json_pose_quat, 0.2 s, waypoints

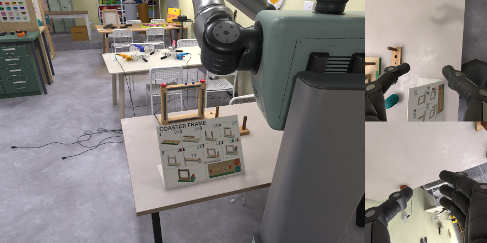R 681 -337 1078, 57 8 -82, 5 99 13, 39, tips 0 -29 145, 23 28 146, 0 28 147, -23 28 146. L 468 -64 1222, 34 -38 -86, -93 -29 -24, 48, tips 0 33 145, 23 -103 129, 0 -32 147, -23 -103 129. Base. Camera -584 329 1594, 87 1 -49, 2 -100 1
{"right": {"position": [0.681, -0.337, 1.078], "rotation": [0.296, 0.041, 0.953, 0.054], "gripper": 0.039, "thumb": [0.000, -0.029, 0.145], "index": [0.023, 0.028, 0.146], "middle": [0.000, 0.028, 0.147], "ring": [-0.023, 0.028, 0.146]}, "left": {"position": [0.468, -0.064, 1.222], "rotation": [0.048, 0.760, -0.593, 0.262], "gripper": 0.048, "thumb": [0.000, 0.033, 0.145], "index": [0.023, -0.103, 0.129], "middle": [0.000, -0.032, 0.147], "ring": [-0.023, -0.103, 0.129]}, "base": [0.000, 0.000, 0.000]}

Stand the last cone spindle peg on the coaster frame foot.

{"right": {"rotation": [0.295, 0.041, 0.953, 0.054], "gripper": 0.040, "index": [0.023, 0.027, 0.146]}, "left": {"position": [0.468, -0.065, 1.222], "rotation": [0.048, 0.761, -0.594, 0.259], "thumb": [0.000, 0.034, 0.145], "index": [0.023, -0.102, 0.130]}, "base": [0.036, -0.042, 0.027]}
